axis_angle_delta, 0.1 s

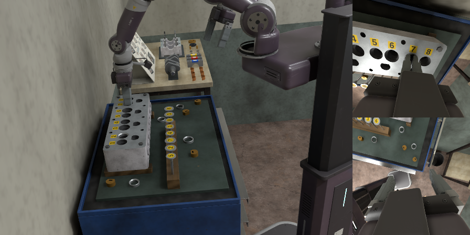R 346 159 271, 3 40 -92, 100 -5 1, 94. L 358 538 124, 1 2 -100, 89 -45 0, 8. Base. Camera -854 950 736, 78 -39 -48, -48 -87 -8

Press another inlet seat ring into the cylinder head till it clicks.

right position: 0.1 0.2 0.0; rotation: -0.86 0.49 0.11 0.2
left position: -0.1 -0.1 -1.4; rotation: -0.77 0.64 -0.05 0.5; gripper: 0.9
